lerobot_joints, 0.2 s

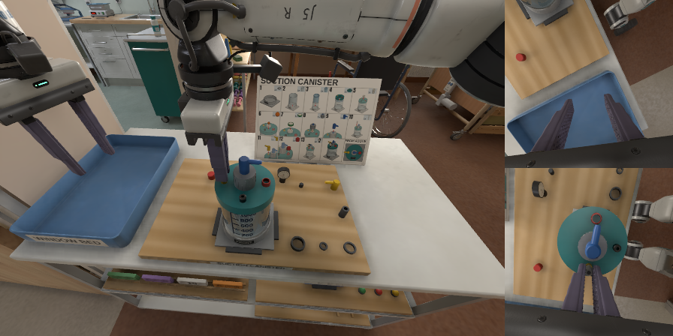R joints 112 -1 -94 78 -68 90 -10, 417 77 227, 1 1 -100, -100 2 -1, 13. L joints 116 64 -95 102 105 -105 -71, 424 341 247, 0 0 -100, -94 35 0, 55. Torso joints 334. Base. Head 3 45. Camera 151 4 506, 71 3 -71, 5 -100 0
{"right_j1.pos": 112.2, "right_j2.pos": -1.1, "right_j3.pos": -93.7, "right_j4.pos": 78.1, "right_j5.pos": -67.9, "right_j6.pos": 90.1, "right_j7.pos": -10.4, "right_grip.pos": 10, "left_j1.pos": 115.7, "left_j2.pos": 64.1, "left_j3.pos": -95.4, "left_j4.pos": 102.3, "left_j5.pos": 105.0, "left_j6.pos": -104.7, "left_j7.pos": -70.8, "left_grip.pos": 43, "t1.pos": 334.0, "forward.pos": 0.0, "left.pos": 0.0, "turn_left.pos": 0.0, "pan.pos": 2.7, "tilt.pos": 45.0}

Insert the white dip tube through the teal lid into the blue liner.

{"right_j1.pos": 111.4, "right_j2.pos": -1.0, "right_j3.pos": -94.3, "right_j4.pos": 78.9, "right_j5.pos": -68.6, "right_j6.pos": 89.2, "right_j7.pos": -10.0, "right_grip.pos": 7, "left_j1.pos": 115.7, "left_j2.pos": 64.1, "left_j3.pos": -95.4, "left_j4.pos": 102.3, "left_j5.pos": 105.0, "left_j6.pos": -104.7, "left_j7.pos": -70.8, "left_grip.pos": 43, "t1.pos": 334.0, "forward.pos": 0.0, "left.pos": 0.0, "turn_left.pos": 0.0, "pan.pos": 2.5, "tilt.pos": 44.9}
